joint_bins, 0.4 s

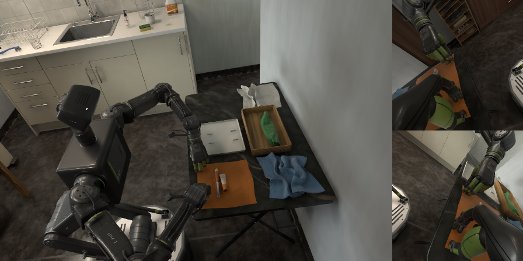R joints 70 49 -75 110 95 -61 -31, 414 -97 15, 1 0 -100, 7 100 0, 22, tips 15 28 124, 24 65 126, 6 65 125, -10 40 66, -21 39 59. L joints 80 51 -89 114 94 -51 -21, 407 96 15, 0 0 -100, -18 98 0, 22, tips 15 -28 124, 24 -64 125, 6 -65 125, -10 -40 67, -21 -39 60. Torso joints 256. Base. Camera 546 -772 1029, -10 74 -66, 99 0 -15

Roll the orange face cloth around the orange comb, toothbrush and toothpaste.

128 126 128 127 127 128 129 34 128 132 128 128 125 128 128 125 128 128 128 128 128 128 128 128 126 128 127 127 128 129 34 128 124 128 128 131 128 128 132 128 128 128 128 128 128 128 128 128 128 128
